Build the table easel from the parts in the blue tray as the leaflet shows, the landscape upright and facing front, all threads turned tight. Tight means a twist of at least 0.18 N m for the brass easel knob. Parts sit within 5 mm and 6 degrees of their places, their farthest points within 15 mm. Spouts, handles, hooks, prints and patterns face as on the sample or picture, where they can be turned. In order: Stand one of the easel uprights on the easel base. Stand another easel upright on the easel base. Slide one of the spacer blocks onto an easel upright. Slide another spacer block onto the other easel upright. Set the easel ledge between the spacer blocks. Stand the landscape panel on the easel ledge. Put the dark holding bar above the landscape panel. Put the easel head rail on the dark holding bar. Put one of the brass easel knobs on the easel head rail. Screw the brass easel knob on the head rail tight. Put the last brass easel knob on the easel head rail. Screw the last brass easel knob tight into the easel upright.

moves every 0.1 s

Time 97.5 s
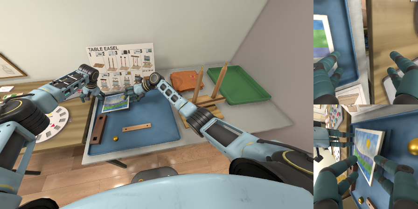C554 R455624356418558495555580524029t519477631i519523631m481523631r481477631e545594297 L398633357466594497406466493091t518553631i519445631m481446631r481553631e406563284

R499493491531498503500i500497499e523522483
R497495491528506502500
R495496493522514501500 Li500498499
R492496494516521501500i500501500 Lm500498499
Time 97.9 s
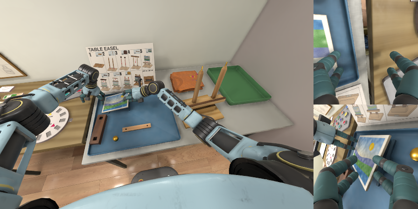C554 R454622354419555520558569544027t519477631i519520630m481524631r481477631e552602290 L397633357466594497406466492091t518553631i519445631m481446631r481553631e406564284

R491496494513524501500i500502501 Li500499499m500498499
R490495495510525502500 Li500499500m500498499
R492494497508525503500
R495492499503524504500i500501500m500498500 Li500499500
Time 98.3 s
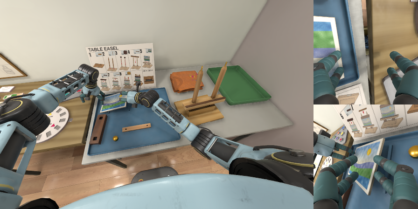C554 R451620354428549549567566533029t519477631i519522631m481525631r481477631e550609280 L397633357466594497406466492089t518553631i519447631m481447631r481553631e406564284

R499491500498522506500m500497500
R501491503490518510500 Li500498500
R502492505483513513500m500496499
R502492507478506514500m500496499
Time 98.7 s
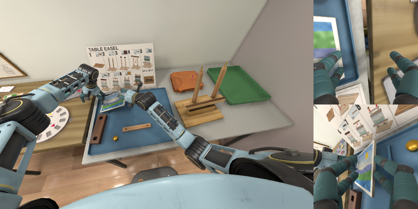C554 R452617355433548557564576511029t519477631i519523631m481524631r481477631e543612273 L397632357467594498406466492089t518553631i519447631m481447631r481553631e406564285

R501494507475498512500m500496499
R498495507476487508500
R496496506478478504500 Li500497500
R495496505480472501500
